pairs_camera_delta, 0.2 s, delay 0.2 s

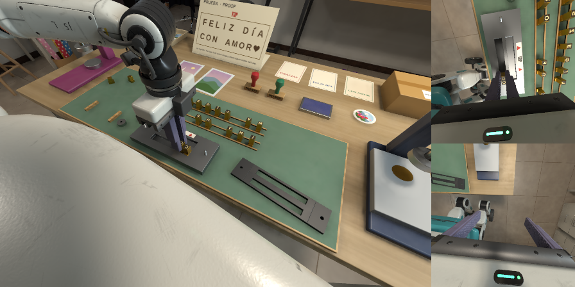R 390 164 46, 0 60 80, 82 46 -35, 128. L -93 -2 451, 0 61 80, 47 -70 54, 13. Base. Head 35 53. Camera 1175, 0 -60 -80

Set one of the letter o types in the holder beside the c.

R: position x=+0 y=+0 z=+0 | L: position x=+2 y=+6 z=+4 rotation rx=+0.2 ry=+0.1 rz=-0.2 grip=-6 | base forward=+0 left=+0 turn_left=+0.0
